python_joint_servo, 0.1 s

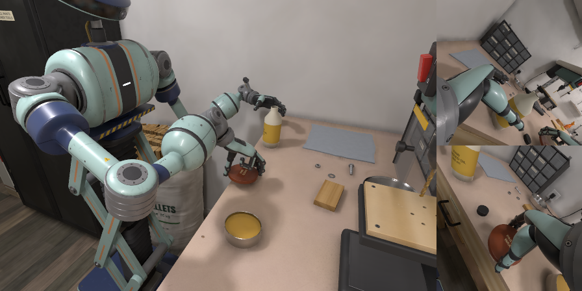R joints 73 17 -85 112 -141 80 -115, 478 79 42, 3 -1 -100, 87 49 2, 95, tips 16 -7 125, 24 103 125, 6 103 126, -10 41 57. L joints 6 21 51 99 92 -84 25, 461 450 125, 34 -93 -11, -94 -34 -1, 96, tips 15 12 123, 21 -106 124, 4 -106 125, -13 -107 122. Torso joints 481. Camera 694 -588 529, -36 79 -49, 91 42 0
right.servo_j([1.269, 0.291, -1.489, 1.957, -2.468, 1.404, -2.001])
right.gripper.move(0.095)
right.move_thumb(0.016, -0.007, 0.125)
right.move_index(0.024, 0.103, 0.125)
right.move_middle(0.006, 0.103, 0.126)
right.move_ring(-0.010, 0.041, 0.057)
left.servo_j([0.109, 0.373, 0.885, 1.727, 1.603, -1.474, 0.444])
left.gripper.move(0.096)
left.move_thumb(0.015, 0.012, 0.123)
left.move_index(0.021, -0.106, 0.124)
left.move_middle(0.004, -0.106, 0.125)
left.move_ring(-0.013, -0.107, 0.122)
torso.move(0.481)

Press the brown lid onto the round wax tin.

right.servo_j([1.319, 0.340, -1.432, 1.998, -2.387, 1.459, -2.002])
right.gripper.move(0.080)
right.move_thumb(0.016, 0.010, 0.128)
right.move_index(0.023, 0.088, 0.128)
right.move_middle(0.006, 0.098, 0.126)
left.servo_j([0.109, 0.372, 0.884, 1.730, 1.601, -1.473, 0.446])
